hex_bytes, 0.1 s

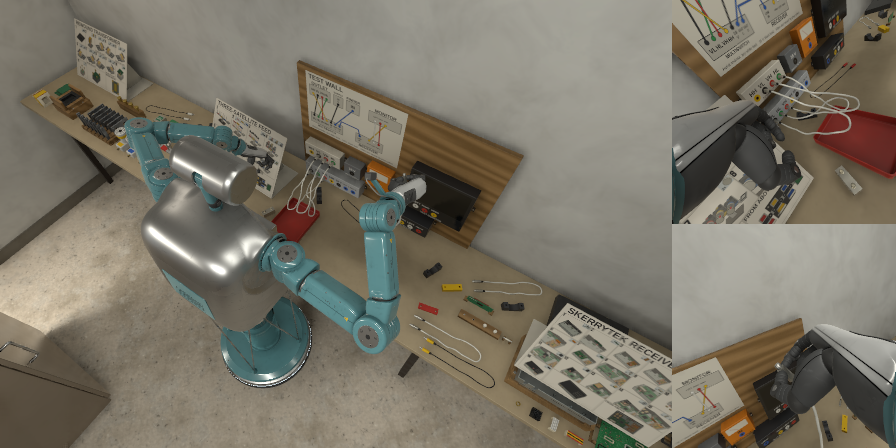R 191 814 668, -5 55 83, 99 -11 13, 0, tips 18 36 106, 19 56 107, 6 45 62. L -295 1220 1031, 12 97 -23, -88 -1 -47, 10, tips 18 -29 106, 17 -66 108, 7 -43 74. Base. Camera 1418, 0 84 54, 100 -1 0

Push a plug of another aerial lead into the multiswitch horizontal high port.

7877F68378147CD82EFFF8097FD80C800800800800800800800800800800800800E30800800800800800800800800800800800800
